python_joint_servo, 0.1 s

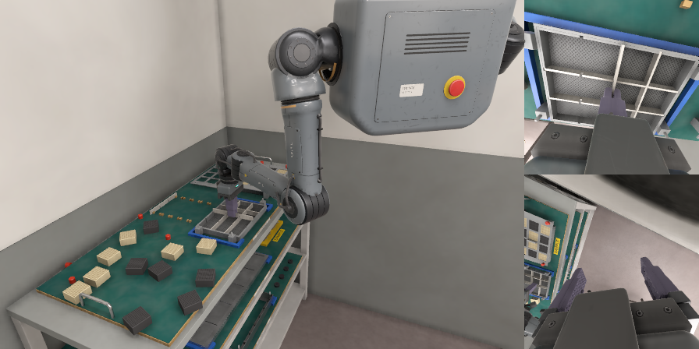R joints 121 22 -123 84 -73 30 149, 560 -173 399, 0 0 -100, 0 -100 0, 94. L joints -13 -5 24 111 5 -97 25, 315 387 44, -1 0 -100, 82 -57 -1, 2. Torso joints 535. Base. Camera -725 455 656, 90 -15 -41, -18 -98 -3
right.servo_j([2.113, 0.382, -2.141, 1.472, -1.274, 0.531, 2.595])
right.gripper.move(0.094)
left.servo_j([-0.229, -0.089, 0.426, 1.930, 0.092, -1.694, 0.442])
left.gripper.move(0.002)
torso.move(0.535)
base.move(0.000, 0.000, 0.000)

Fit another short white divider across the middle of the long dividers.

left.servo_j([-0.232, -0.090, 0.424, 1.919, 0.091, -1.680, 0.441])
left.gripper.move(0.000)
base.move(0.000, 0.000, 0.001)
